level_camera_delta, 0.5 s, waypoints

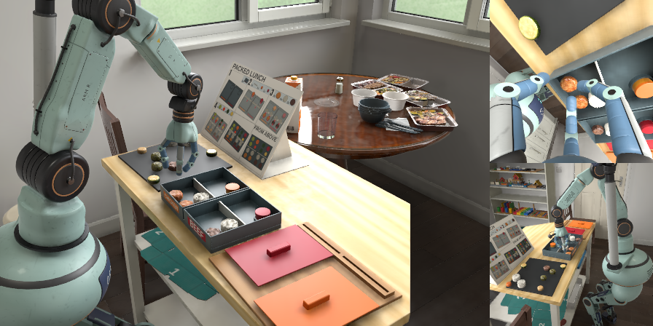R -193 654 1261, -11 99 -9, 90 7 -43, 40, tips 0 -46 147, 16 9 146, -16 10 147. Base. Camera 752, 0 45 89, 100 0 0

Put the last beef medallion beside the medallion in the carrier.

R472520650509508488501t500500500i500500500m501500500 B500500500
